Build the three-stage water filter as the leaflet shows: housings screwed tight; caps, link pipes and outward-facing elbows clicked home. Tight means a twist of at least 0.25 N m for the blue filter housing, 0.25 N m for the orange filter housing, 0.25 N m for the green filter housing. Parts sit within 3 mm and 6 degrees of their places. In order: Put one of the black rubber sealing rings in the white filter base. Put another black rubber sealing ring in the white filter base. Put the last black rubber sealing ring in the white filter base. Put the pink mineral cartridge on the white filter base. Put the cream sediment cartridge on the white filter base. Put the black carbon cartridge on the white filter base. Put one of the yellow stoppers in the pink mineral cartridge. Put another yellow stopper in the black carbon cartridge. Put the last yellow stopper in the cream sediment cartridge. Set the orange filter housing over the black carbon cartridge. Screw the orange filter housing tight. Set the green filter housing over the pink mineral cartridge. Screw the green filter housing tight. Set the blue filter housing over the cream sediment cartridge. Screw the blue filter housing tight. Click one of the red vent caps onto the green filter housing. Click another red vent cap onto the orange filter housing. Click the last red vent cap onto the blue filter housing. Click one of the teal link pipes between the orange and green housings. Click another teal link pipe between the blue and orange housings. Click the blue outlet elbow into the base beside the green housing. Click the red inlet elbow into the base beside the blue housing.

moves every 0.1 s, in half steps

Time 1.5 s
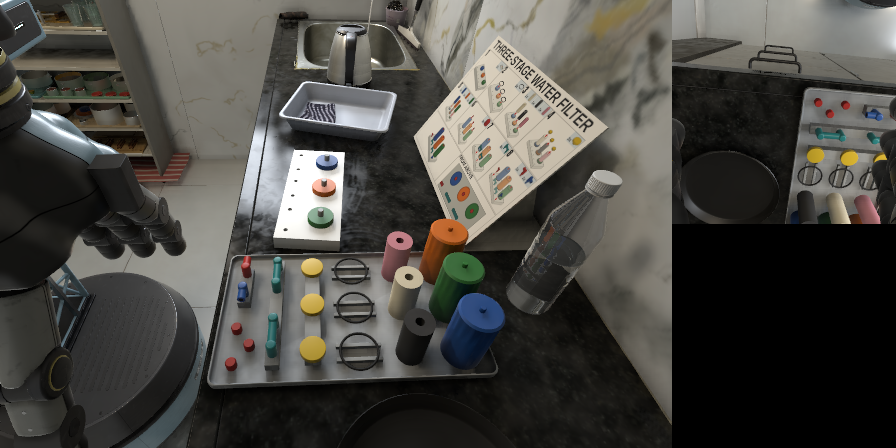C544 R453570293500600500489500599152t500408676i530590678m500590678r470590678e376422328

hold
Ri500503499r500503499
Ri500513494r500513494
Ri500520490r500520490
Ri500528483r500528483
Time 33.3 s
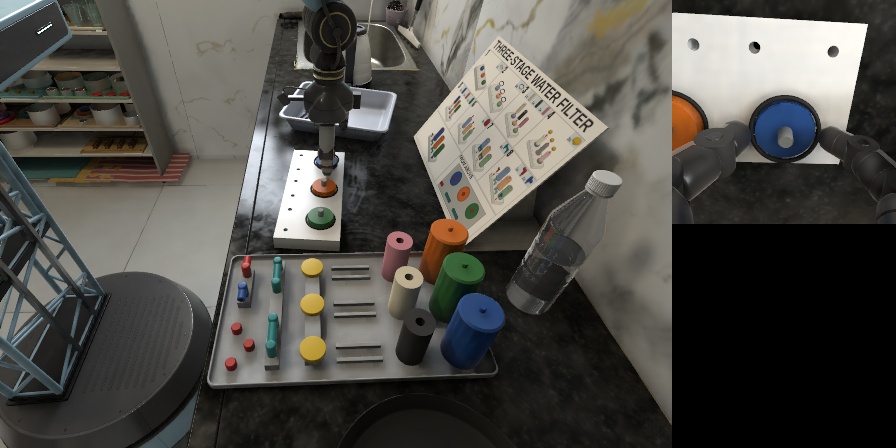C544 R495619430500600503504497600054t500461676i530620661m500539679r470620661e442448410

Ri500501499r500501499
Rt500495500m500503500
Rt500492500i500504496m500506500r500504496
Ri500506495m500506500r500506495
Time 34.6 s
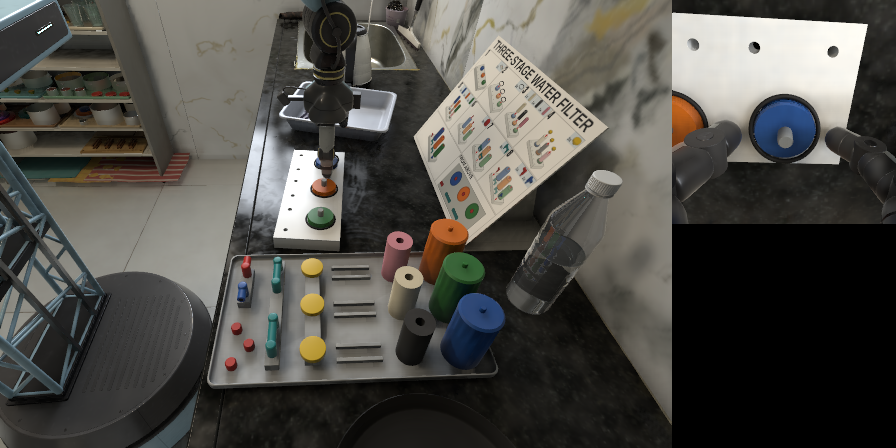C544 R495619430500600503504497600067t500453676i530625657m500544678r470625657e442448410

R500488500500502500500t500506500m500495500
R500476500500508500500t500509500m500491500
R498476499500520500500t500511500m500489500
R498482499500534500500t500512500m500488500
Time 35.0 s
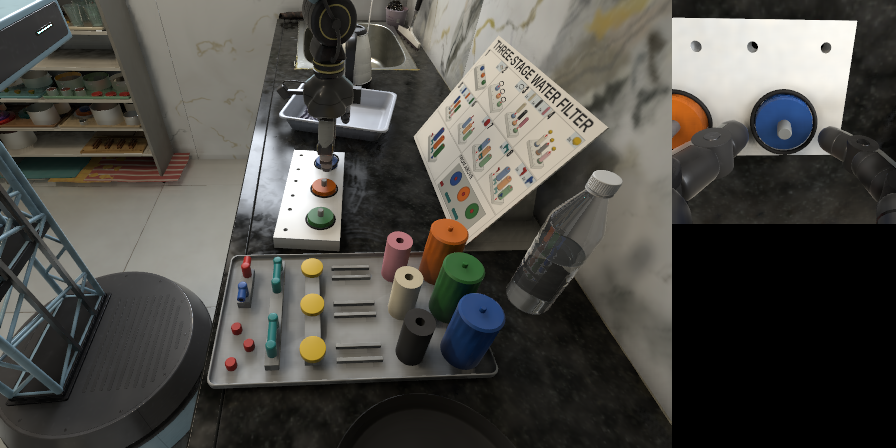C544 R495616430501600503510497599052t500461676i530625657m500536678r470625657e440445411

R500488500499550502500t500505499i500499501m500494499r500499501
R499488502502560501500t500516495i500495505m500478493r500495505e484492538
R497488500500564500500t500503500i500500501m500498500r500500501e482492540
R497488500500566500500t500505499i500499500m500494499r500499500e482492537
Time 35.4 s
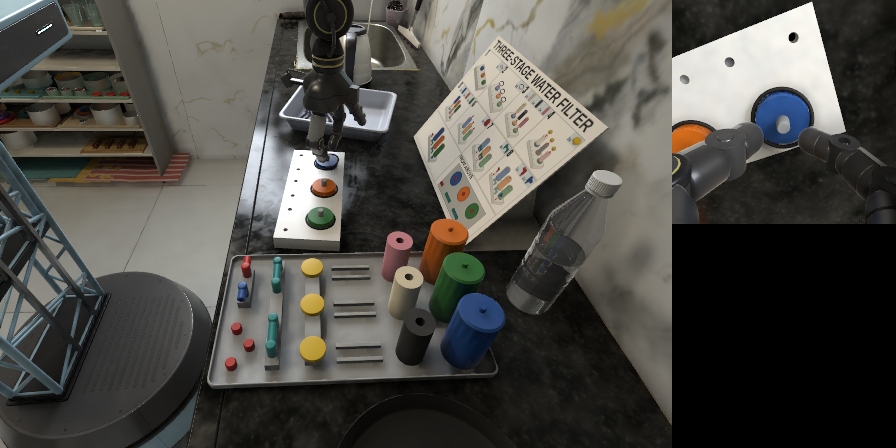C544 R494613430501600503547497588024t500473674i530623659m500520675r470623659e437443417

R499490502500564500500t500498502i500502498m500507503r500502498e483494536
R499490502500560500500i500503498r500503498e483496536
R497492500500550500500e487496531
R497494500500540500500i500503497r500503497
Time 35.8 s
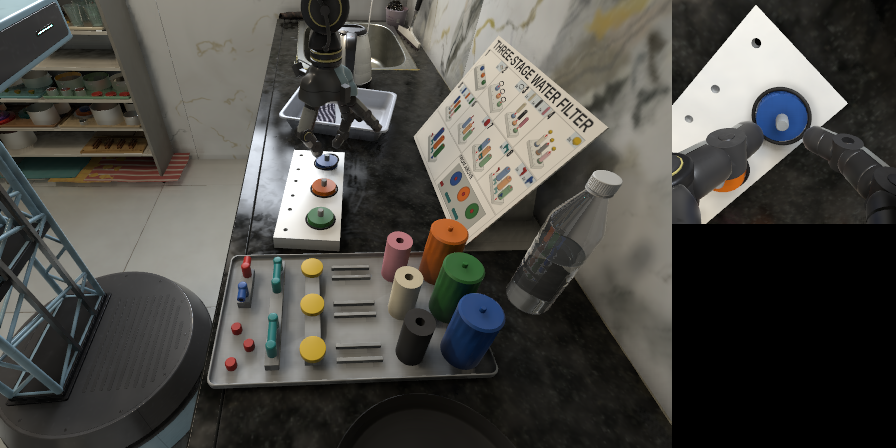C544 R494612430502600502577497564031t500471676i530623659m500526678r470623659e434442424

R500500500500534500500
R500504500500534500500
R500506500500540500500
R500508500500548500500
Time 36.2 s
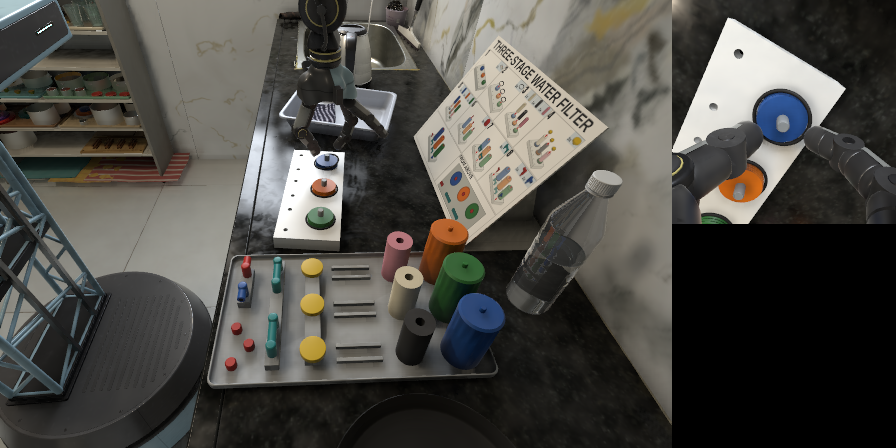C544 R494612430502600501592497538032t500471676i530625657m500526678r470625657e433443428

R500510500500544500500
R500510500500532500500
R500506500500518500500
hold
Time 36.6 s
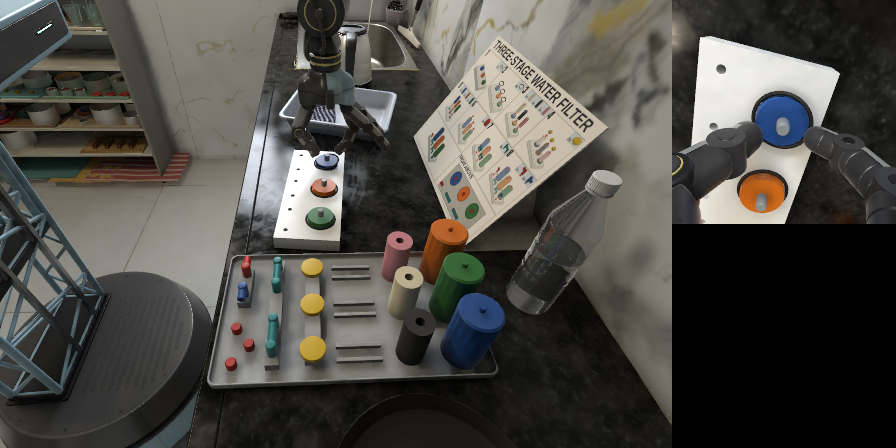C544 R494614430502600501599497516032t500471676i530625657m500526678r470625657e433445432

hold
hold
R498506499
R498512499
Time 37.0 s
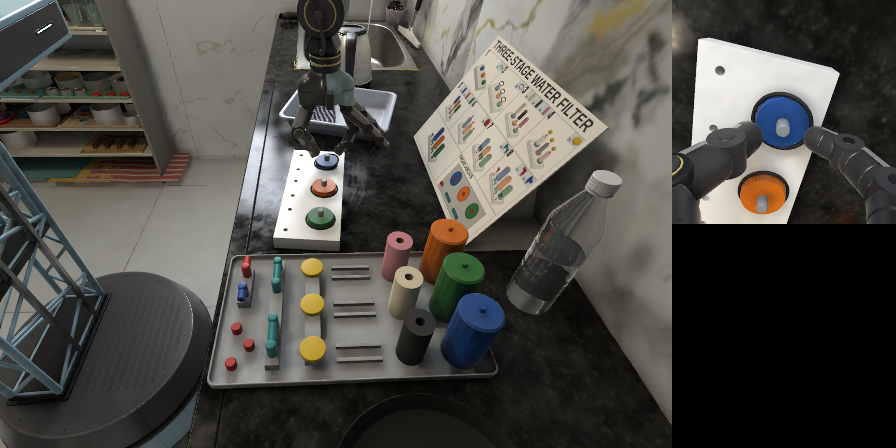C544 R494614430503600501599497514032t500471676i530625657m500526678r470625657e433445432

R500518500
R502516501
R500510500
hold
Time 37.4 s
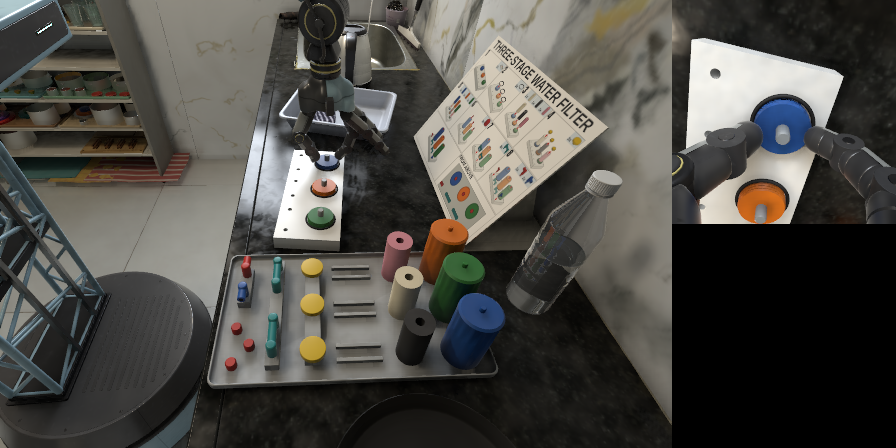C544 R494617430503600500599497515032t500471676i530625657m500526678r470625657e435447432

hold
hold
R500484500t500498500m500502500
R500468497500498500500t500495500m500506500
R506460484500496500500t500491500m500509500
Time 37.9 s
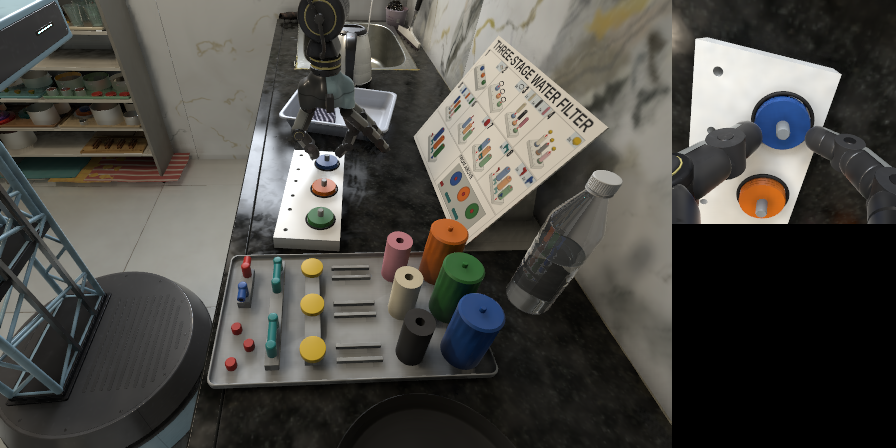C544 R494615430502600501599497515034t500470676i530625657m500527678r470625657e433445432

R515468466500492500500t500491500m500509500
R527476439500484500500
R536480418500476500500
R541482404500470500500e520496428
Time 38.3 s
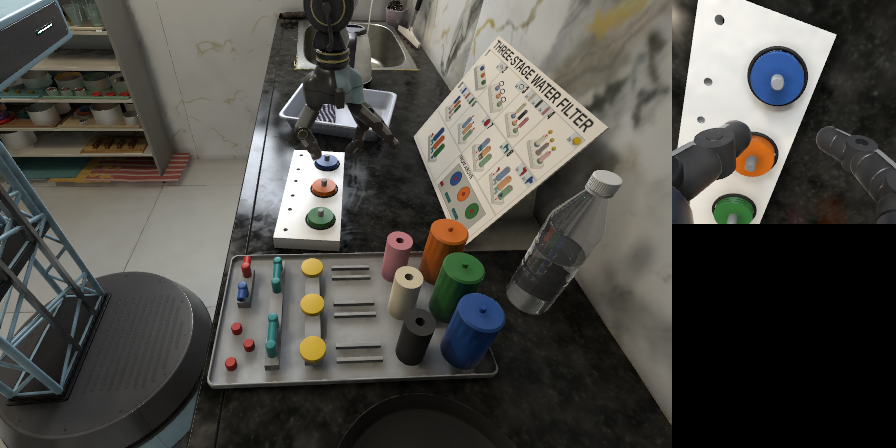C544 R498609420503600501597497525052t500461676i530625657m500537678r470625657e434442423

R542484400500466500500
R542486400500464500500
R543484401500462500500
R543486401500462500500
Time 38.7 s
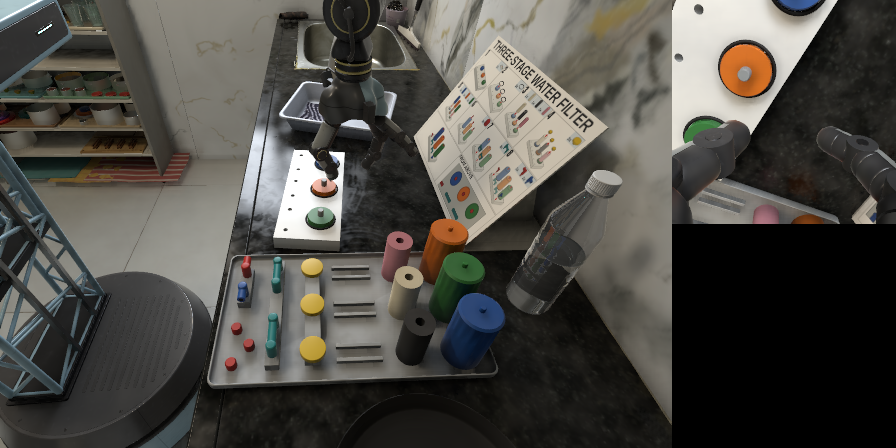C544 R507606400502600502587497549053t500461676i530625657m500537678r470625657e438442407

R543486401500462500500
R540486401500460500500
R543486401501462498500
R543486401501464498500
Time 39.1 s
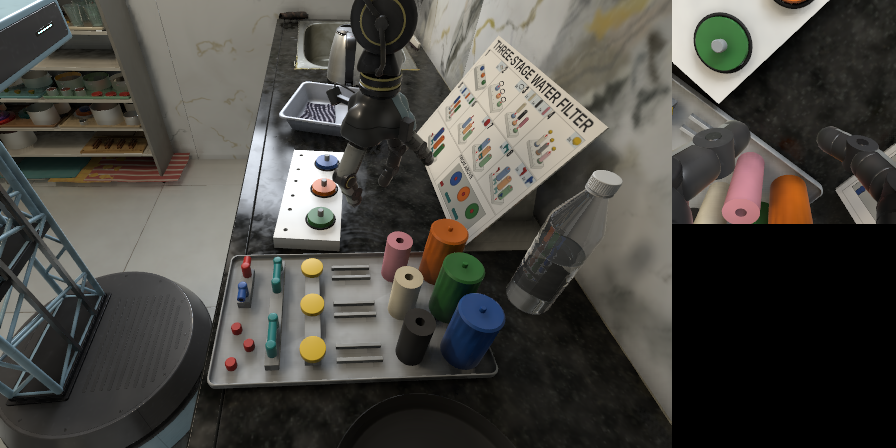C544 R515603380502600503570497571053t500461676i530625657m500537678r470625657e441444390

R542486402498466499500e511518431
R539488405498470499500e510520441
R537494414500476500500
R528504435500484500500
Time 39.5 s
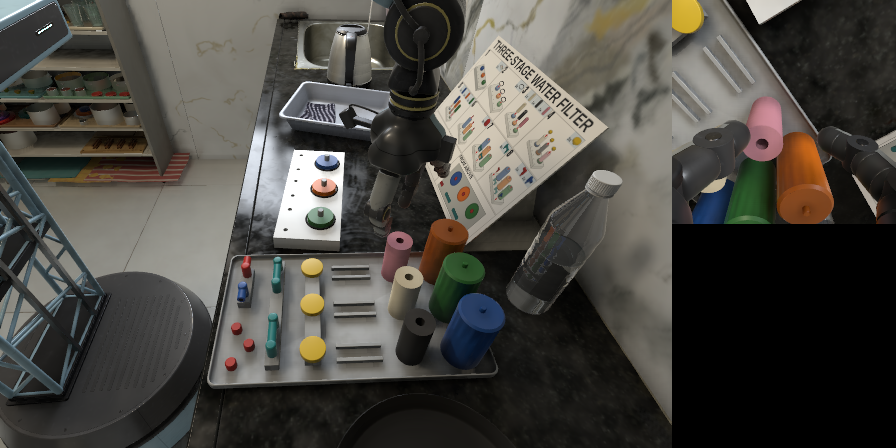C544 R524600361501600503554497584053t500461676i530625657m500537678r470625657e443448376

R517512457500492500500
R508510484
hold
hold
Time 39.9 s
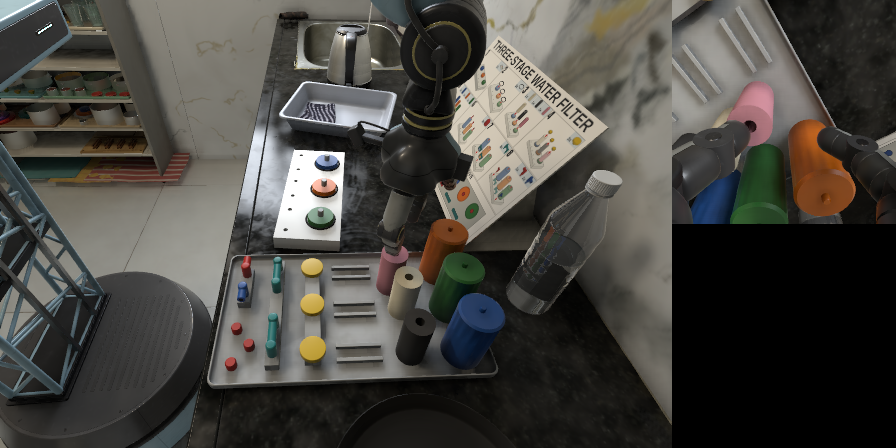C544 R526602355501600503550497586053t500461676i530625657m500537678r470625657e445452372

hold
hold
R500496500500484500500
R498490499500468500500
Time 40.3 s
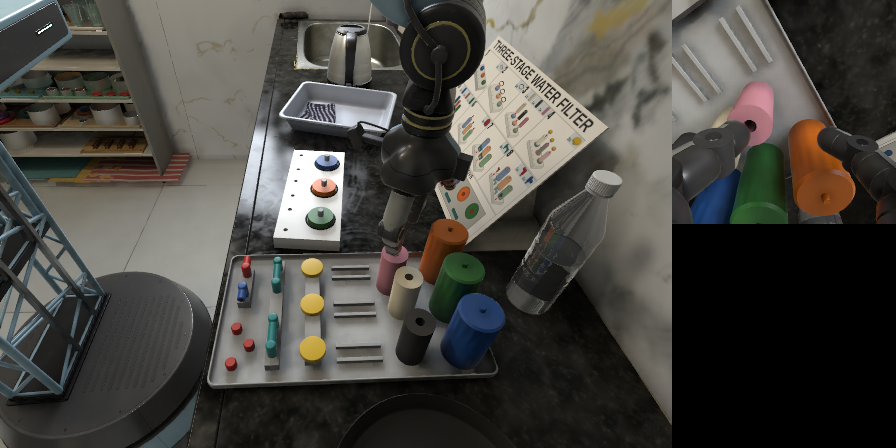C544 R526602356501600503548497588053t500461676i530625657m500537678r470625657e444451372

R498486496500450500500
R498488496500438500500
R498494493500430500500
R496498492500428500500
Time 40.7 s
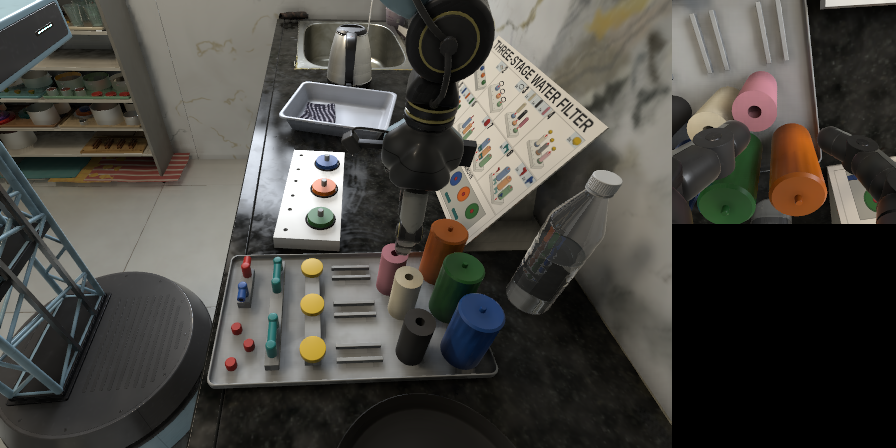C544 R526600355500600503515497599053t500461676i530625657m500537678r470625657e442451365

R495500491500430500500
R495502491500430500500
R496504492500430500500e494506469
R496504492500428500500
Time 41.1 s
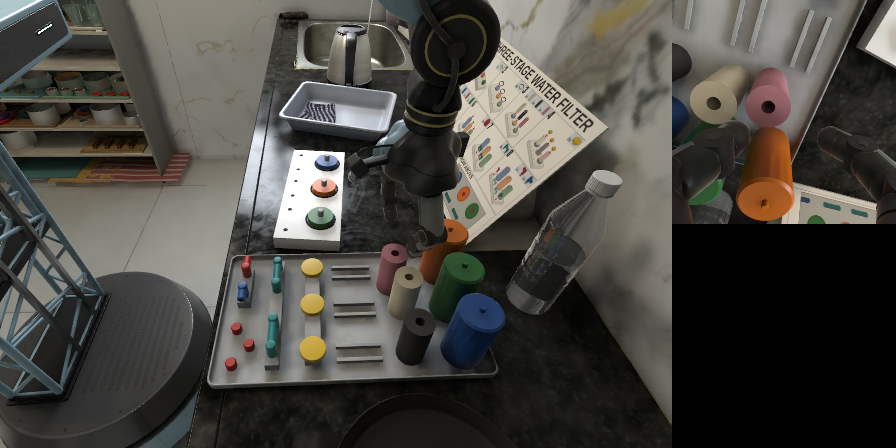C544 R525600353499600503460497591053t500461676i530625657m500537678r470625657e441452358

R495502493500428500500
R495502491500428500500
R493504489500430500500
R493504489500430500500
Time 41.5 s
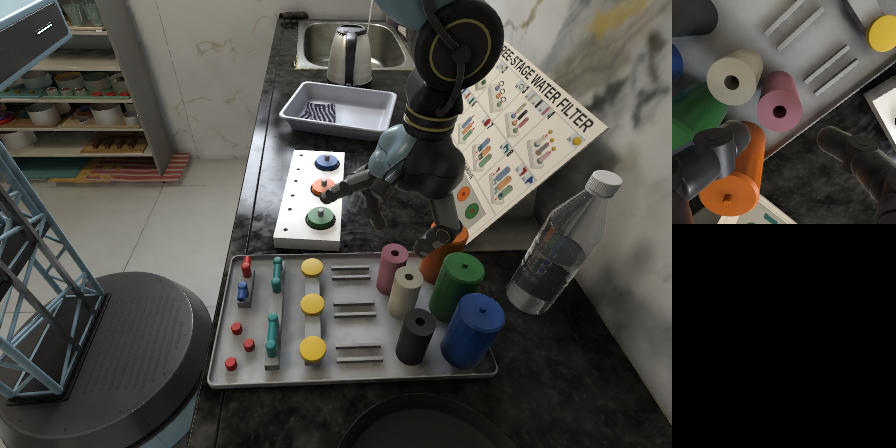C544 R524601351497600502424497565053t500461676i530625657m500537678r470625657e440453351

R495506491500432500500
R495506491500436500500
R495506491500448500500e490516455
R497506495500462500500e488518451
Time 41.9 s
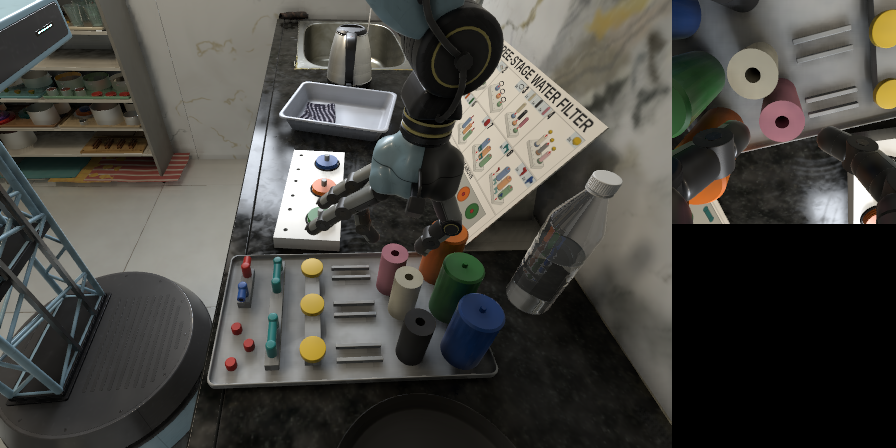C544 R523602349497600501402497519053t500461676i530625657m500537678r470625657e438456344

R498504496500480500500
R498502499
hold
hold
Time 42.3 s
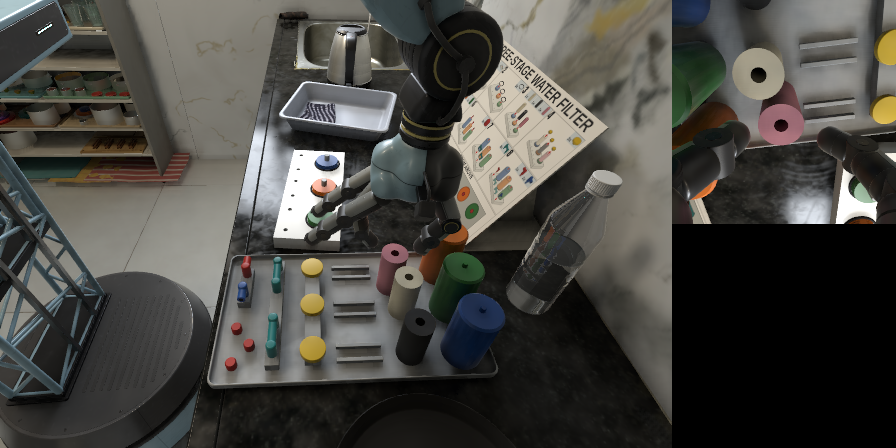C544 R522602349497600500401497510053t500461676i530625657m500537678r470625657e437457340

hold
hold
R502518501e504520485
R503534500e509536474
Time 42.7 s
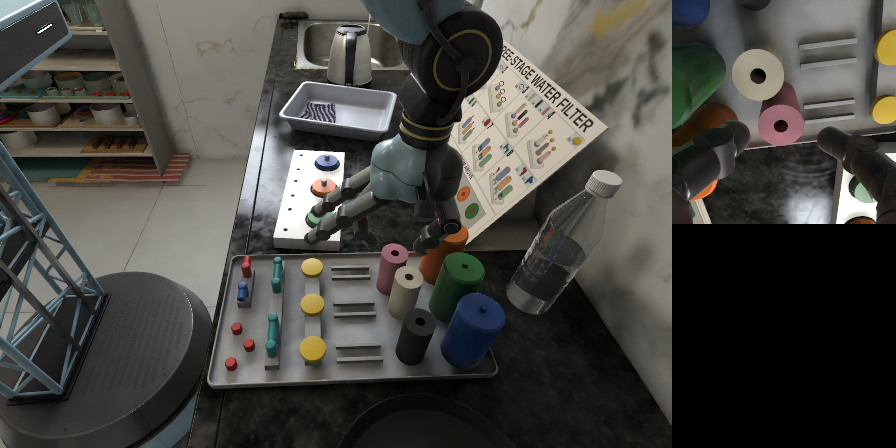C544 R522603349497600500401497511053t500461676i530625657m500537678r470625657e437458339

R504544498e511538478
R503534500
R500518503
R499506502
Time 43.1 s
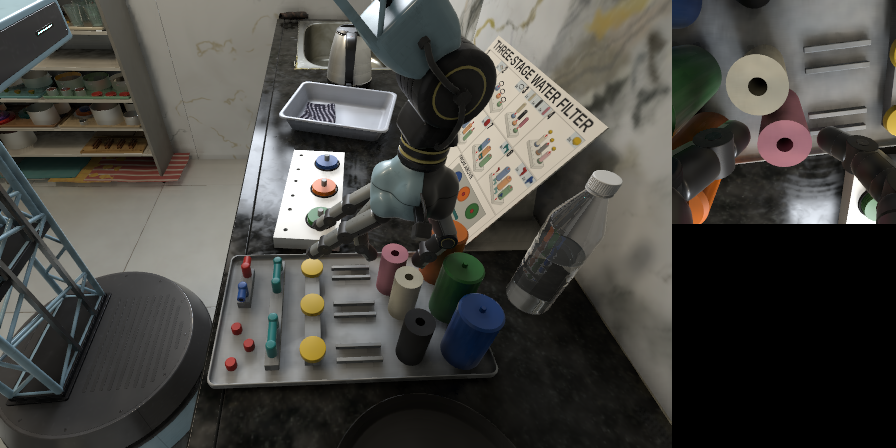C544 R523610349496600500401496511053t500461676i530625657m500537678r470625657e439464336

hold
hold
hold
Rt500504500m500497500
Rt500505500m500495500
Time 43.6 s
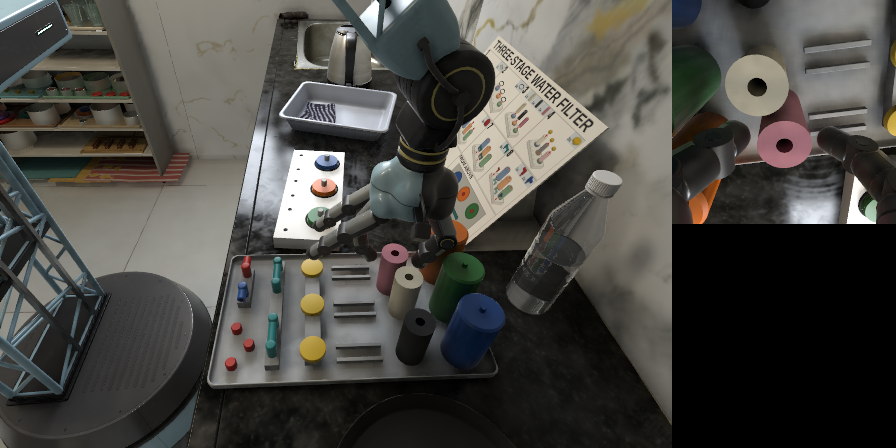C544 R523610348497600500401497511053t500461676i530625657m500537678r470625657e439464336

Rt500506500
Rt500506500m500495500
Rt500506499m500496500
Rt500506500m500496500
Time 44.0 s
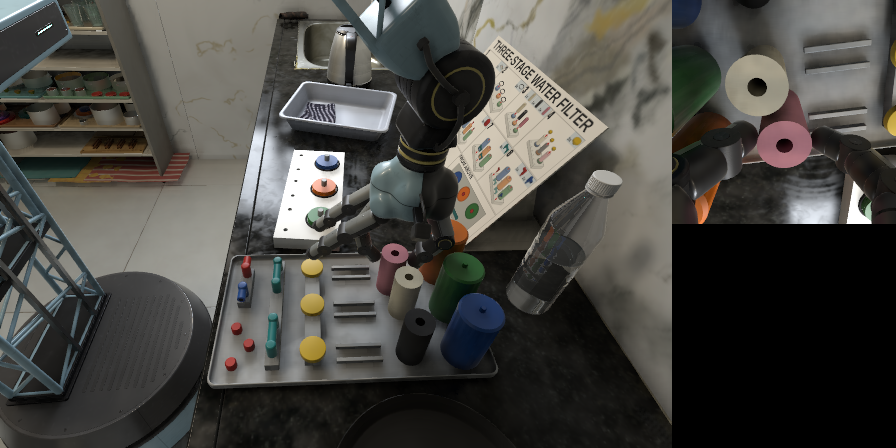C544 R523610348497600500401497511040t500468676i530625657m500531678r470625657e439464336

Rt500505500m500496500
Rt500502499i500499501m500496499
Rt500507497i500494505m500487496r500494505
Rt500512495i500493506m500479493r500493506
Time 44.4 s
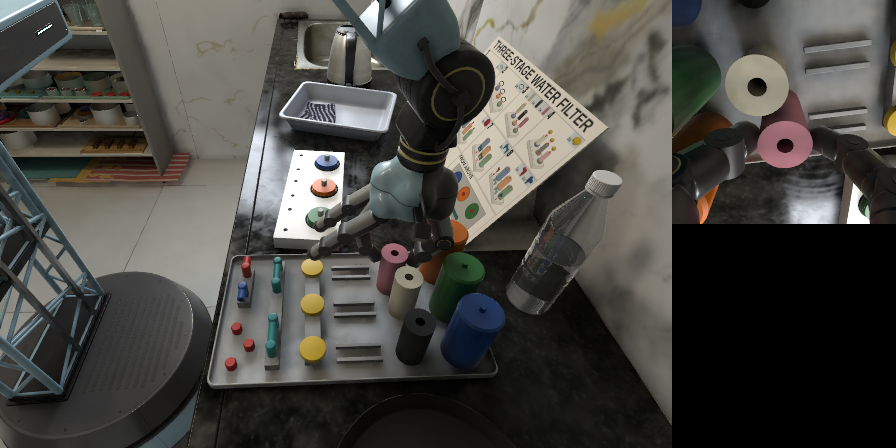C544 R523610349497600501401497511036t500470676i530622659m500529678r470622659e439464336

R500492500500502500500t500514496i500492506m500478493r500493506
R499476502500504500500t500514496i500492506r500492506
R490462510501510498500i500492506r500492506
R475460524503522500500i500492505r500492506
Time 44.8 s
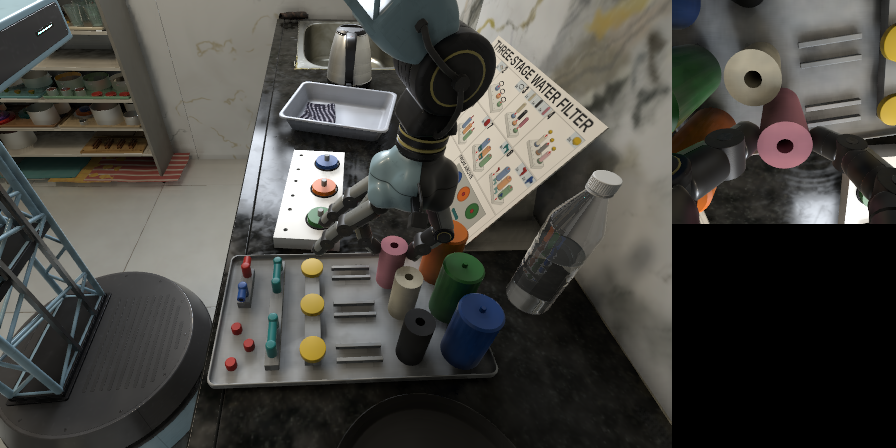C544 R522607349497600501401497514035t500470675i530614666m500529677r470614665e437461336

R459462536506538499500i500492505r500492505
R448468550508554499500i500492505r500492505
R440472554510564498500i500492505r500492505
R441474552508566496500i500492505r500492505
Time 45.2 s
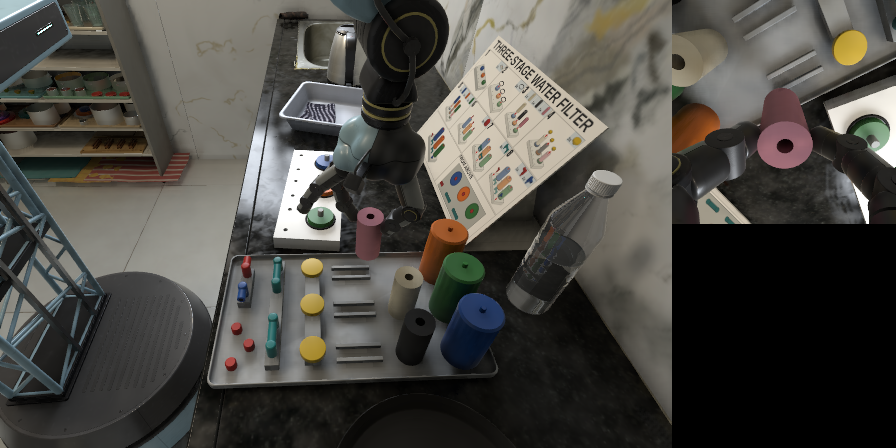C544 R513600358500600506411497546035t500470675i530604672m500529677r470605672e432449341

R445476551509568495500i500492504
R446476549508568494500
R445478548508568494500
R445476551506566492500i500497501
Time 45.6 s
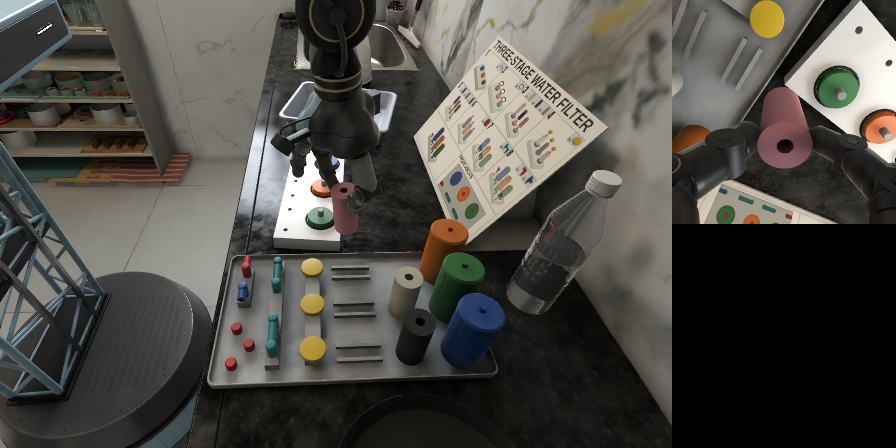C544 R501595370509599509448497585035t500470675i530596676m500529677r470599675e425436351

R445476551505566494500
R443476554504564493500
R445484551502556494500
R452498546502544494500
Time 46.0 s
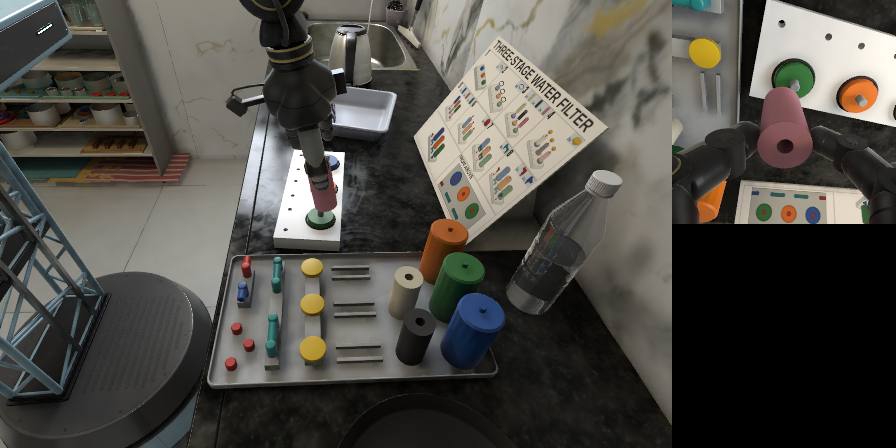C544 R490591380518598506487497599035t500470675i530594676m500529677r470599675e418425367

R466514532501534496500
R480530517500524497500
R492528509498516499500
R497516503
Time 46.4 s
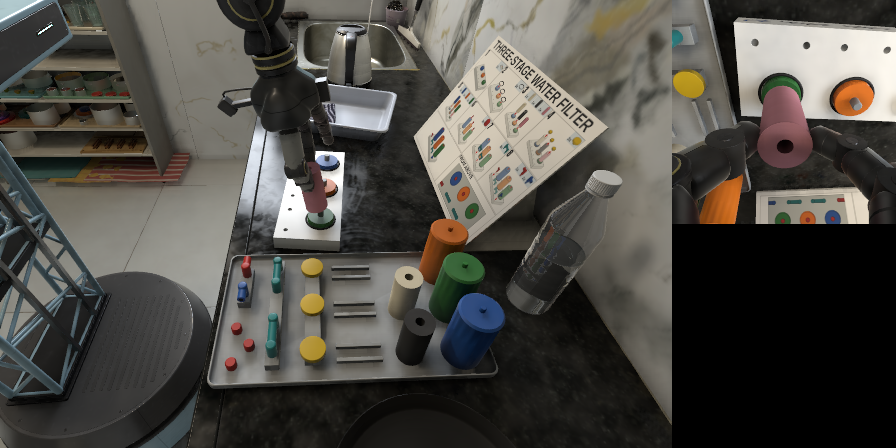C544 R486596383521598503504497600035t500470675i530594676m500529677r470599675e420424378

hold
hold
hold
R501508498501500498500
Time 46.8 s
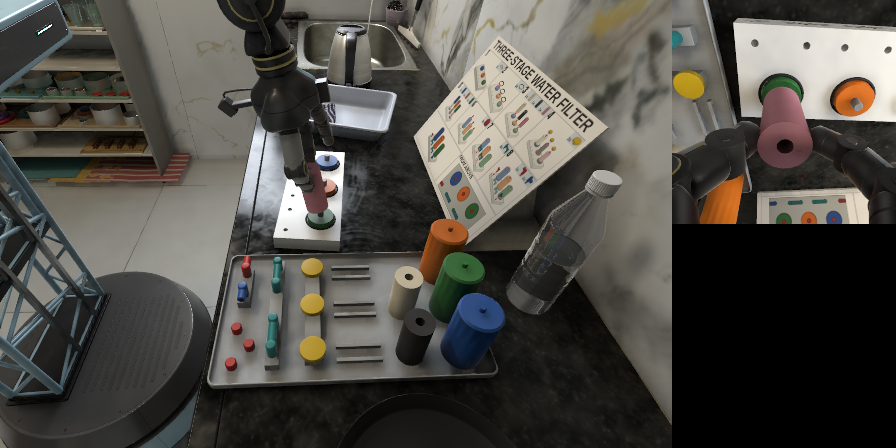C544 R486596383521598502503497600035t500470675i530594676m500529677r470599675e421424379

R503514497503500497500
R504514498503500497500
R507506501
R507502501
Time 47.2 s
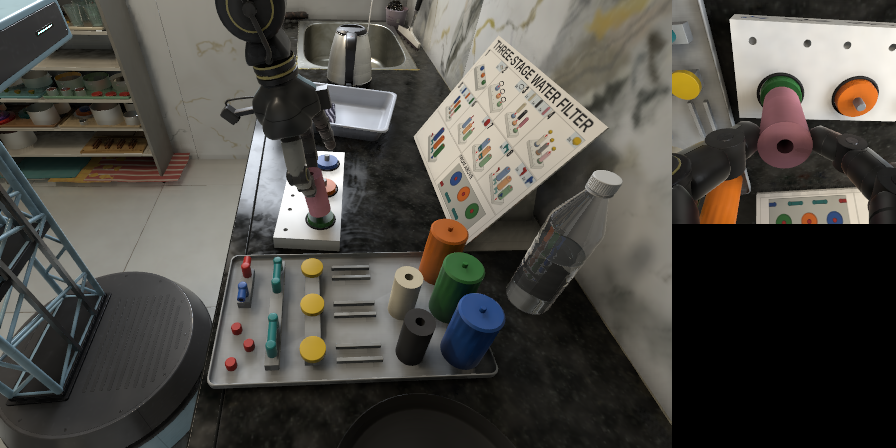C544 R487599383522597504503495600035t500470675i530594676m500529677r470599675e423426377

R508500499500500503500
R515502497500500516500
R523502498501500527500
R523506501501500530500
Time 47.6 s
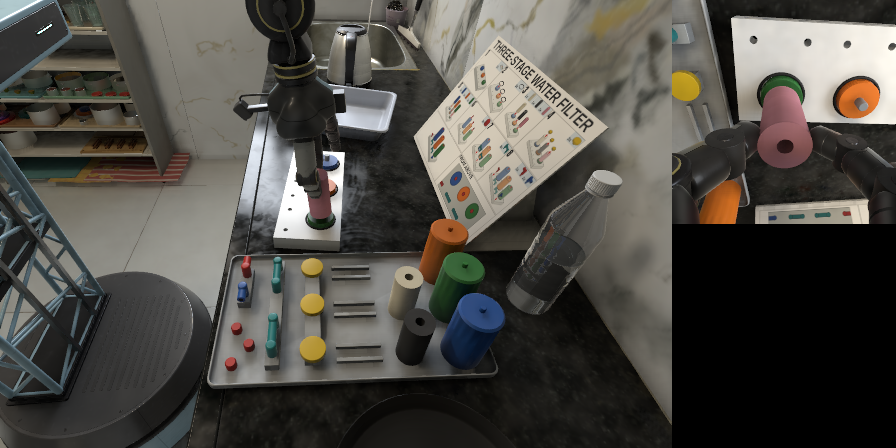C544 R490599383513599504504496600035t500470675i530594676m500529677r470599675e425429375

R517510498501500524500e531530497
R507510501501500514500e523522504
R504510501e513512503
Re506506499
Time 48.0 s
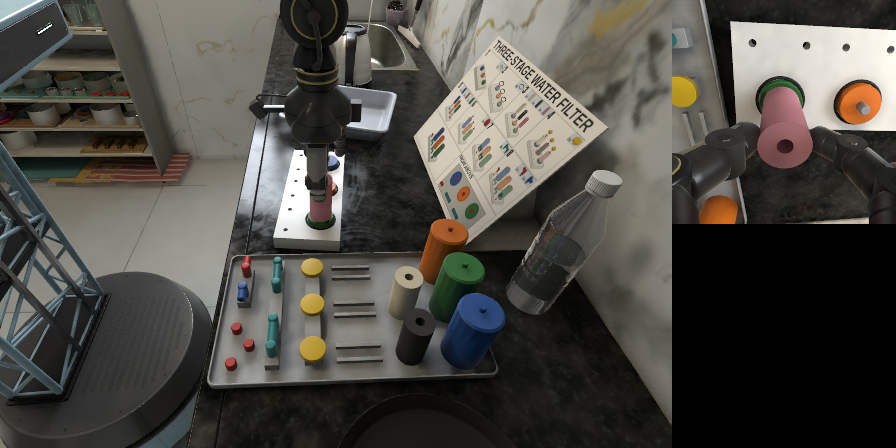C544 R492601383502600505504495600035t500470675i530594676m500529677r470599675e430433375

R498502499
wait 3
Rt500507498m500489497
R500498500t500499500m500499500
Rm500501500
R500496500t500499500
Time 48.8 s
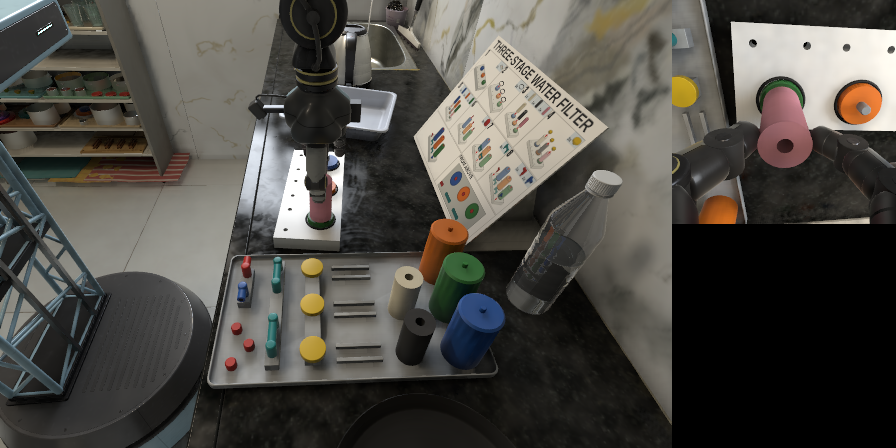C544 R492601383502600505504495600038t500469675i530594676m500530678r470599675e430433375

Rm500501500
Rt500499500
Rt500495500i500502499m500504500r500502499
Rt500490500i500515492m500508500r500513492
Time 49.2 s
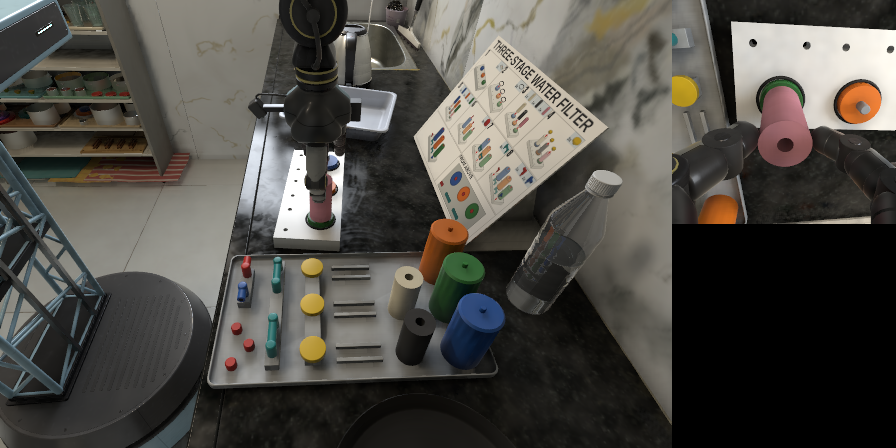C544 R492601383502600505504495600041t500467675i530594676m500532678r470599675e430433375

Rt500492500i500520489m500507500r500515491
Ri500520488m500504500r500514491
Ri500516488r500512491
R500488500t500501500i500511491m500499500r500507495
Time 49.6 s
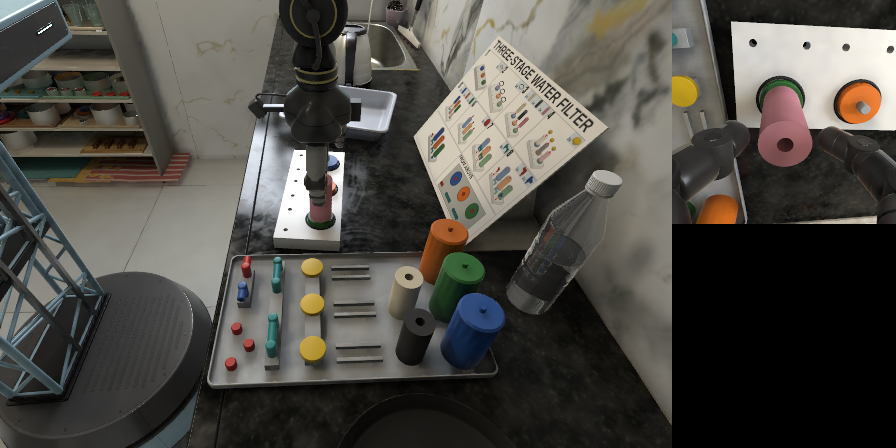C544 R492601383502600505504495600055t500460676i530617663m500538678r470616665e430433375

R500466500t500501500i500508494r500505496
R501448496500498500500r500505496
R507444488500494500500r500506495
R521458471499488502500
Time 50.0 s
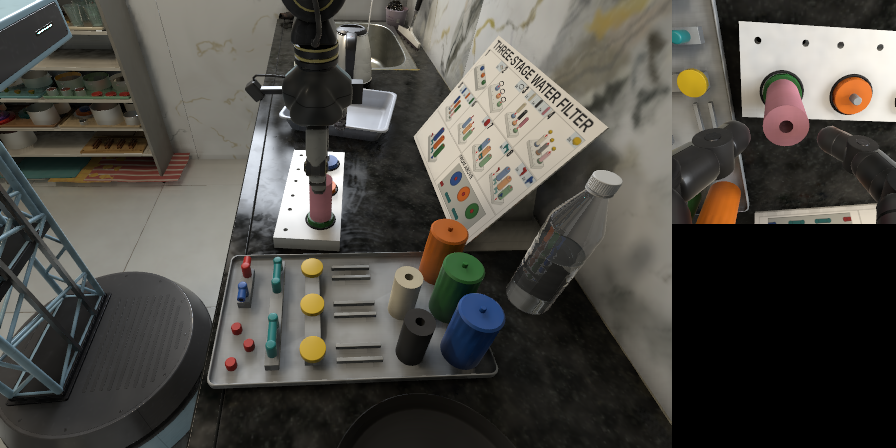C544 R492592382502600505503495600054t500461676i530625657m500537678r470622659e424428374

R538478454499482502500
R552500434499474502500
R561514420500468500500
R566520414500464500500
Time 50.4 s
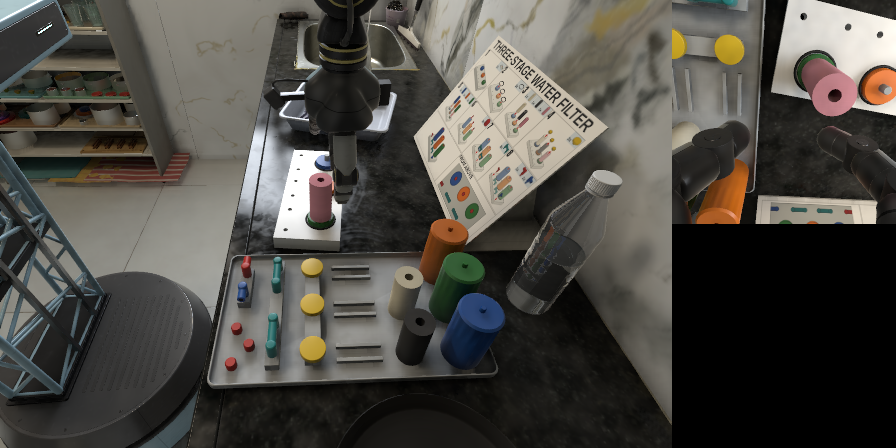C544 R502591370500600504485496599053t500461676i530624657m500537678r470625657e427432365

R567522413500460500500
R567522413499460502500
R566524411497460500500
R566524414498464499500
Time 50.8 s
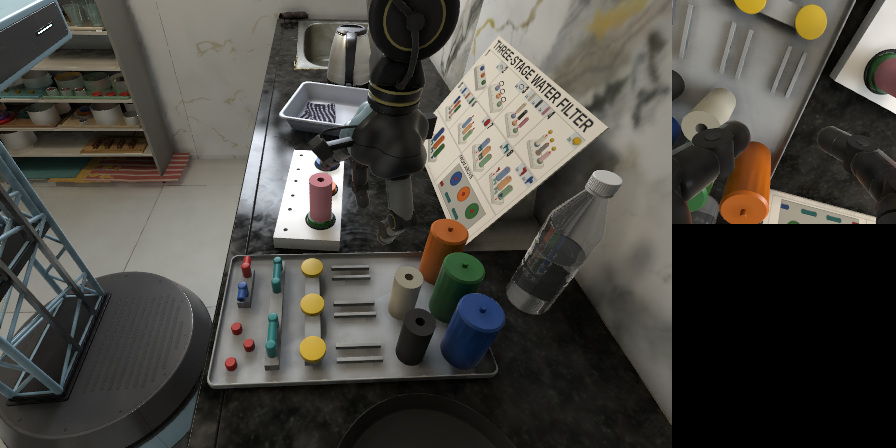C544 R513594355498600504462495592053t500461676i530624657m500537678r470625657e433445352

R563524417498468499500
R553526430498476499500
R538530451498484499500
R522524474498492499500
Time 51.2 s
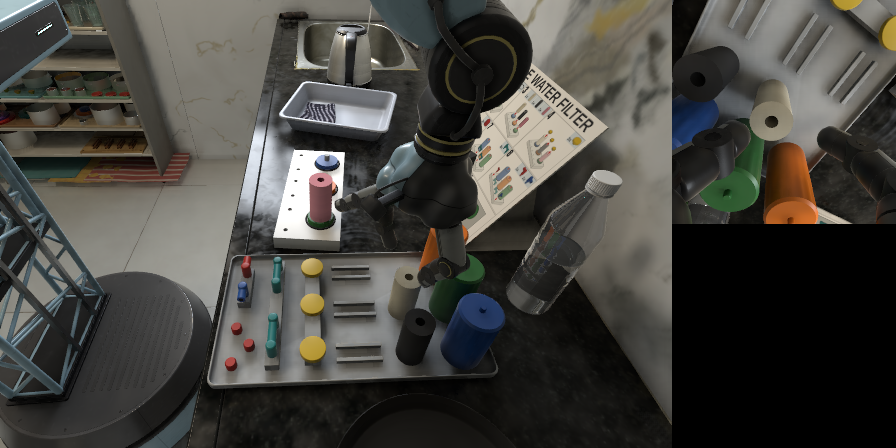C544 R526601338497600503443496582053t500461676i530624657m500537678r470625657e438457342

R509512492
hold
hold
hold
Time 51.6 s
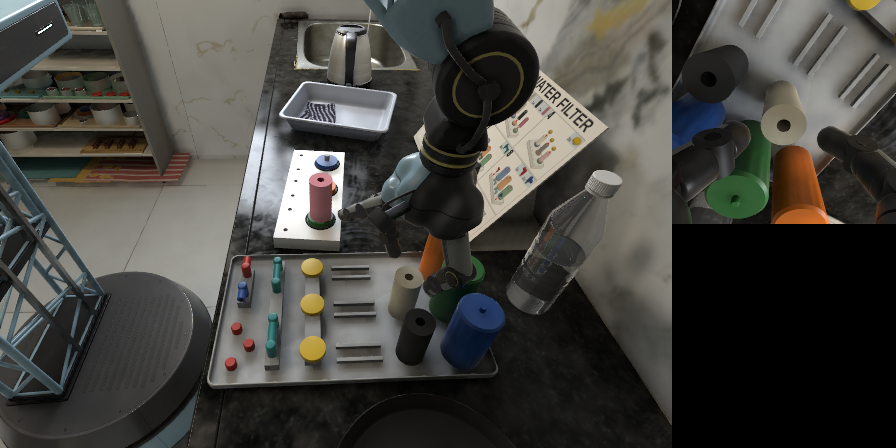C544 R527602337498600503442496581053t500461676i530624657m500537678r470625657e439459342

R500518500
R498536499
R497544500
R500536500
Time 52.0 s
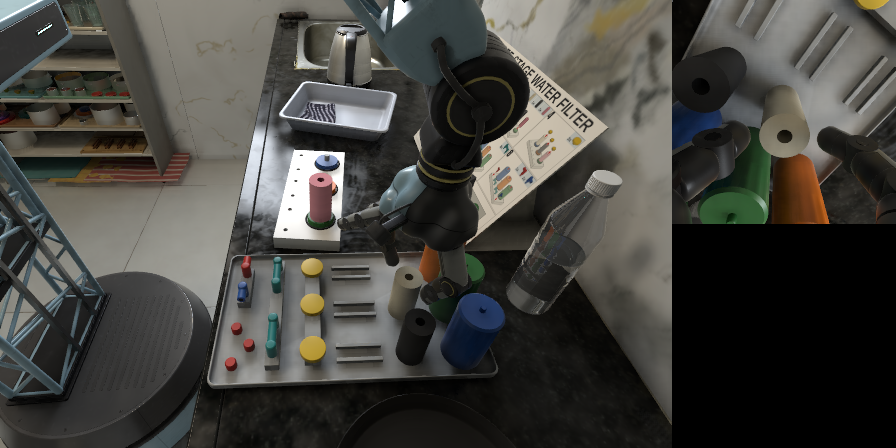C544 R527608337497600503442496581053t500461676i530624657m500537678r470625657e441462341

R500518500
R500506500
hold
hold
Rt500503500m500497500
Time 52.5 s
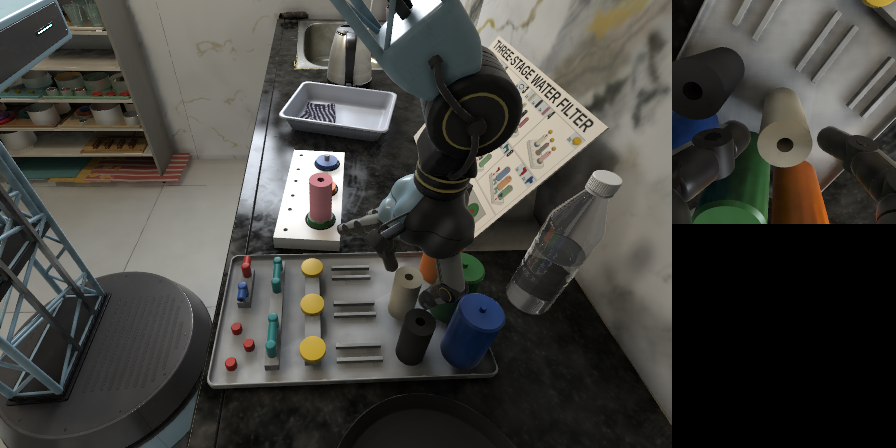C544 R527610337498600503442496581053t500461676i530624657m500537678r470625657e442464341

Rt500504500m500495500
Rt500504500
Rt500504500m500495500
Rt500504500m500495500
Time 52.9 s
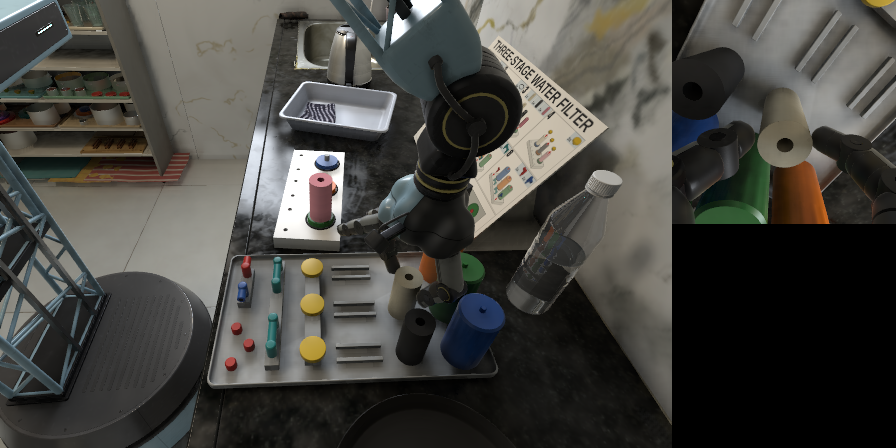C544 R527610337498600503442496581043t500465676i530624657m500532678r470625657e442464341

Rt500504500m500495500
Rt500504500m500495500
Rt500500501m500499500
Rt500505499i500498501m500491498r500498502
Rt500510497i500495505m500483494r500494505
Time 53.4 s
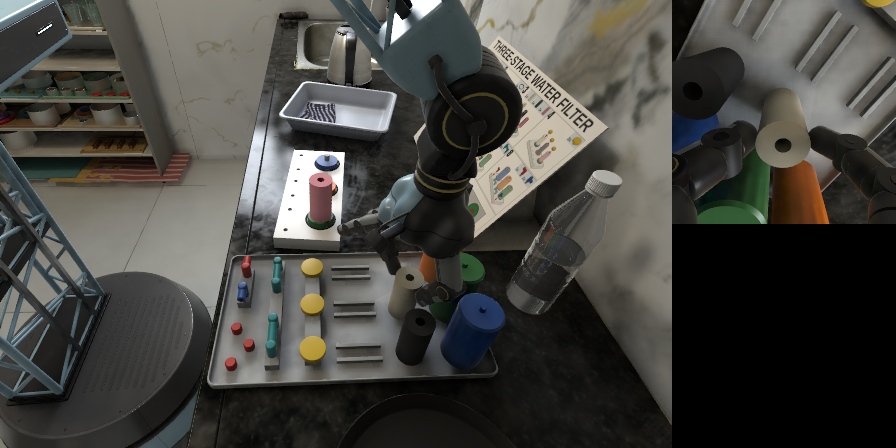C544 R527610337498600503442496581038t500467676i530623659m500528678r470624658e442464341

Rt500514495i500493506m500478492r500492507
Ri500492506r500492506
R499488502t500515496i500492506m500479493r500492506
R497468503i500492506r500492506
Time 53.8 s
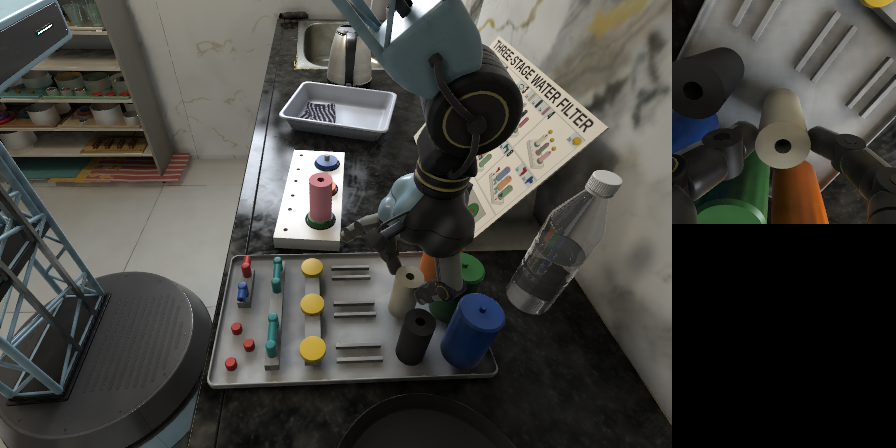C544 R527609337498600503442496581036t500468675i530614666m500527677r470614666e441464341

R493448515501502498500i500492505r500492505
R485440537503508497500i500492505r500492505
R475442565503512497500i500492505r500493504e475434539
R467450587503516497500i500492505r500492504
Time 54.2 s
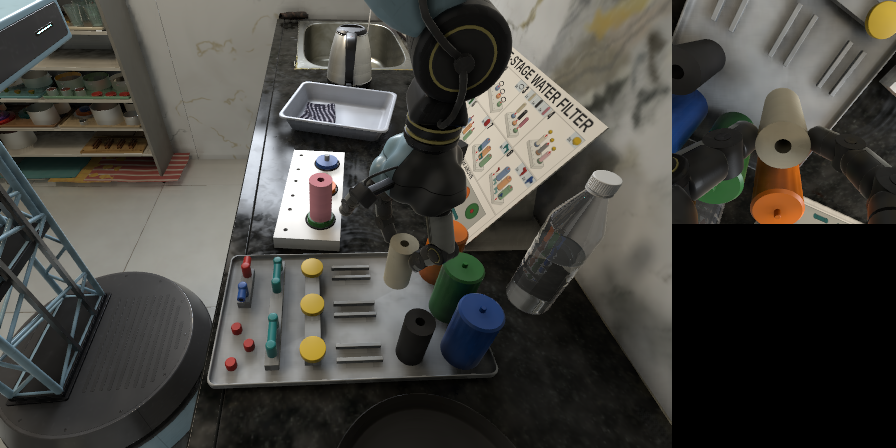C544 R524599343500600504446496584036t500468675i530606671m500527677r470606671e437453345

R461458600504518495500
R457468602504520495500r500494503
R455472601504522495500r500494503
R457478605504524495500
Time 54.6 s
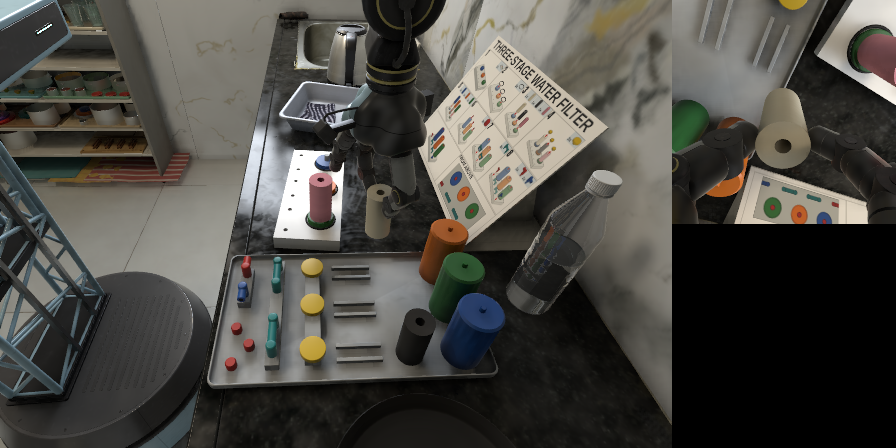C544 R515592366505600506460497591036t500468675i530600675m500527677r470597675e431440356

R457482605504524493500
R457486605504524493500
R456488606504524493500
R456494606502524494500
